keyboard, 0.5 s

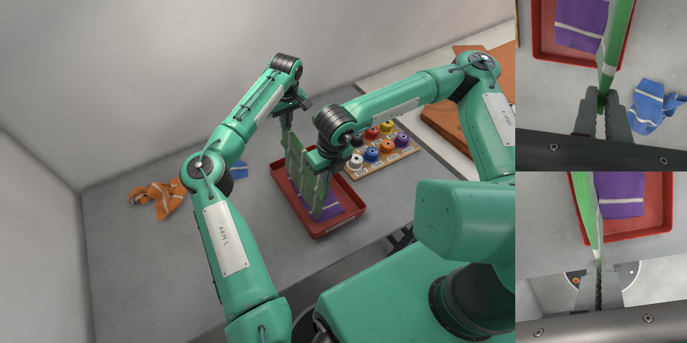R 133 666 455, 0 100 1, 90 -1 43, 3. L 35 663 670, 0 100 0, -91 0 -42, 9. Base. Camera 957, -7 80 59, 100 9 0

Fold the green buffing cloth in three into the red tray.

R> d42 f38 w20 l1 z3 L> d43 f38 w20 l1 x5
